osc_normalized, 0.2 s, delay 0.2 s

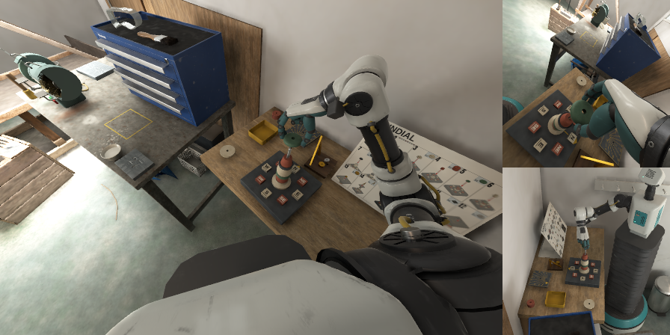R 393 -235 298, -7 6 -100, 74 68 -1, 50, tips 15 11 124, 24 76 126, 6 76 125, -10 43 55, -22 42 51. Base. Camera 62 -23 679, 55 -14 -82, -25 -97 0

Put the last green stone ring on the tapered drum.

[0.003, 0.002, -0.103, 0.000, 0.000, 0.000, 0.26, 0.000, 0.000, 0.000, 0.000, 0.000, 0.000, 0.000, 0.000, 0.000, 0.000, 0.000, 0.000, 0.000, 0.000, 0.000, 0.000, 0.000, 0.000]
